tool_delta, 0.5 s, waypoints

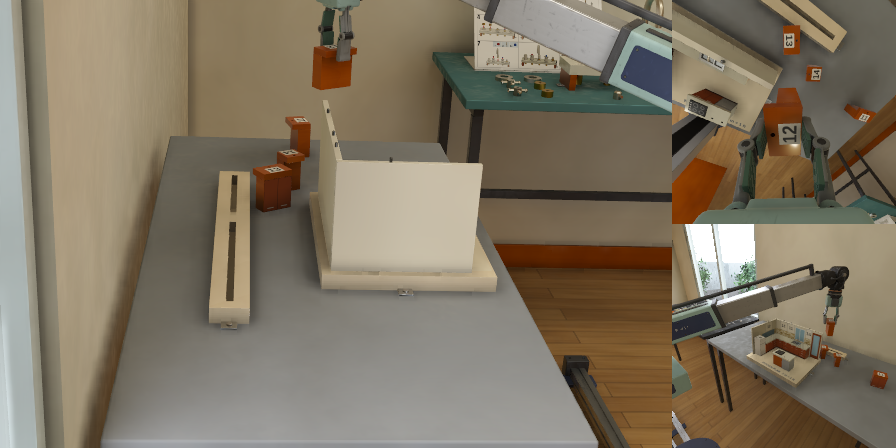R 21 445 2002, 0 100 1, -59 -1 81, 40. Camera 717, 2 37 93, 100 -5 0

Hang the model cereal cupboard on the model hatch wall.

R583295493501500538461
